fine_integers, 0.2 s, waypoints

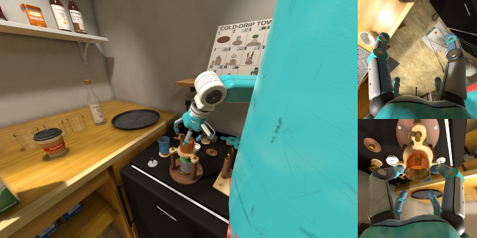R 305 -432 192, 38 -21 -90, 90 32 30, 71, tips 0 -42 123, 42 0 123, 0 42 123, -42 0 123. L 477 103 428, 0 0 -100, 0 -100 0, 126, tips 0 73 123, 73 0 123, 0 -73 123, -73 0 123. Base. Head -58 25. Camera 125 -78 445, 48 -77 -42, -85 -53 0
30532,-43161,19226,16148,21599,823,7118,0,-4239,12286,4197,0,12282,0,4219,12303,-4227,0,12295,47749,10306,42802,-31415,0,23,12610,0,7271,12312,7281,0,12308,0,-7278,12309,-7279,0,12308,0,0,0,-10099,4362

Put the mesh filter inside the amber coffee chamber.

30605,-43165,20201,16149,21593,820,7133,0,-4259,12287,4180,0,12284,0,4172,12308,-4182,0,12299,47762,10304,42794,-31415,1,13,12610,0,7274,12311,7281,0,12307,0,-7281,12308,-7280,0,12308,14,-1,0,-10092,4361
